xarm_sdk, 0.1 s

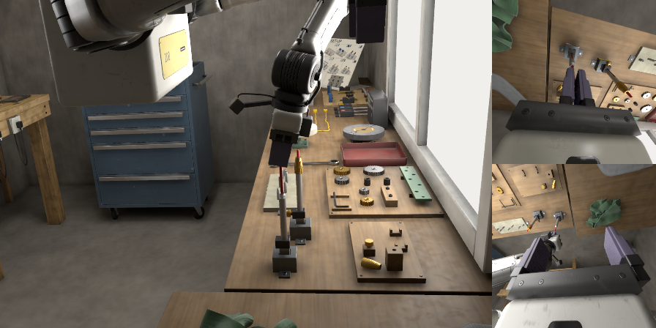R 424 -146 488, 0 0 -100, 0 -100 0, 94. L 277 -14 244, -22 0 -97, 0 100 0, 5. Camera 327 -931 555, -12 94 -33, 99 10 -7
right.set_servo_cartesian([424.4, -146.2, 488.0, -180.0, 0.0, -0.1])
right.set_gripper_position(850)
left.set_servo_cartesian([276.8, -14.5, 243.7, 179.9, -13.0, -179.9])
left.set_gripper_position(43)

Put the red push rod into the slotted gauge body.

right.set_servo_cartesian([424.4, -146.0, 488.3, -180.0, 0.0, -0.1])
left.set_servo_cartesian([276.8, -14.4, 215.7, 180.0, -12.9, -179.9])
left.set_gripper_position(2)
